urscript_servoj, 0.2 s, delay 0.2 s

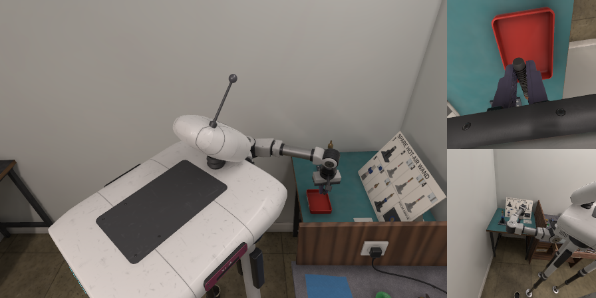R joints -43 94 88 113 92 93 65, 701 -85 111, 9 9 -99, -71 70 0, 14. Torso joints 588. Base. Camera -225 -500 1154, 51 60 -62, 70 -71 -11
servoj([-0.7582, 1.6356, 1.5440, 1.9781, 1.6129, 1.6222, 1.1293])
rq_move(222)
set_torso([0.588])
set_base([0.000, 0.000, 0.0000])

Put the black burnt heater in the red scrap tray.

servoj([-0.7435, 1.6194, 1.6557, 2.0548, 1.7936, 1.5826, 1.1112])
rq_move(255)
set_torso([0.586])
set_base([0.000, 0.000, -0.0001])
